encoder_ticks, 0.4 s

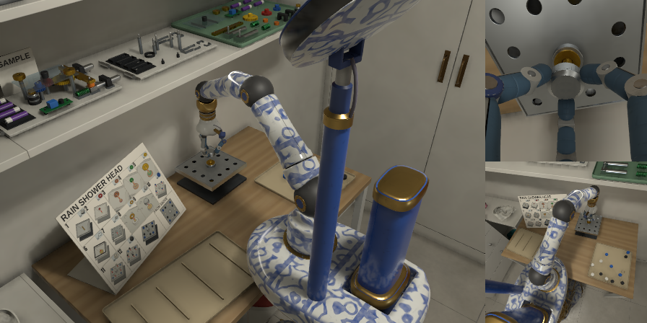R joints 15 46 0 73 0 62 -62, 610 -143 155, 0 0 -100, 67 74 0, 31, tips 0 -24 146, 20 12 146, -20 12 146. Torso joints 578. Base. Camera -408 829 1118, 53 -61 -59, -76 -65 -2
2217,2567,2051,2875,2047,2752,1337,31,0,-24,146,20,12,146,-20,12,146,578,0,0,2048

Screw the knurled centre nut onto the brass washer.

2216,2565,2053,2879,2048,2744,1336,16,0,-17,143,11,7,142,-11,7,142,578,0,0,2048
